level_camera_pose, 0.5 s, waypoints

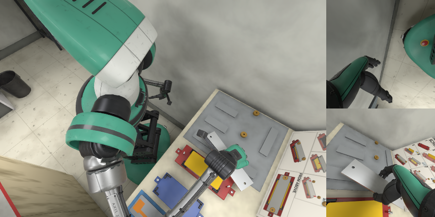R 224 641 146, 1 100 -1, 89 -1 47, 52, tips 15 16 124, 24 83 126, 6 83 125, -10 42 56, -22 42 51. L -94 969 665, -80 60 9, -57 -69 -44, 96, tips 15 12 123, 21 -106 124, 4 -106 125, -13 -107 122, -28 -104 102. Base. Camera 1574, -3 86 51, 100 4 0
R556660286501600499589499547052t500500500i500500500m500500500r500500500l500500500 L477742416420560509443431456096t500500500i500500500m500500500r500500500l500500500 B500500500

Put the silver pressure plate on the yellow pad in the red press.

R538660279500600500566500575038t502529493i499485499m499485497
